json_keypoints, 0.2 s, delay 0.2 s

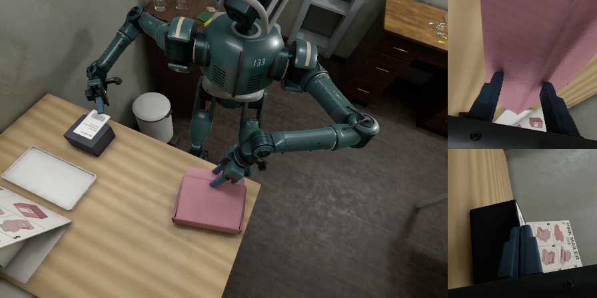R 259 -489 877, 90 45 1, -1 0 100, 0. L 469 -16 930, 22 -50 -84, 96 -2 27, 45. Base. Camera 770 -29 1632, -51 3 -86, -13 98 12
{"right": {"points": [152.0, -542.3, 876.2, 259.6, -488.9, 867.1, 259.4, -488.9, 887.3]}, "left": {"points": [442.6, 44.5, 1030.7, 500.2, -16.6, 939.1, 438.1, -15.0, 921.7]}, "base": [0.0, 0.0, 0.000]}

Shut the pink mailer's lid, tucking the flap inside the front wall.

{"right": {"points": [152.0, -542.4, 876.1, 259.5, -489.0, 867.0, 259.4, -489.0, 887.0]}, "left": {"points": [489.3, 42.2, 1047.9, 539.9, -18.7, 940.8, 424.6, -15.8, 947.0]}, "base": [0.1, 0.0, 0.000]}
